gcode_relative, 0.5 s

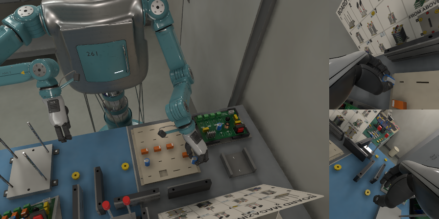R 445 -158 198, 0 0 -100, 100 0 0, 34, tips 15 23 124, 21 71 125, 4 71 125. L 570 276 53, 0 0 -100, -79 -61 0, 14, tips 15 -34 124, 24 -63 125, 6 -63 125. Base. Camera 1000 47 892, -63 16 -76, 23 97 1

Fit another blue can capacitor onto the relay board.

T2 G91 G1 X-35.8 Y67.3 Z15.3 A0.2 B0.2 C-27.5 S0.6
T2 M100 (index) -0.1 1.3 -0.4
T2 M100 (middle) 0.3 1.1 0.1
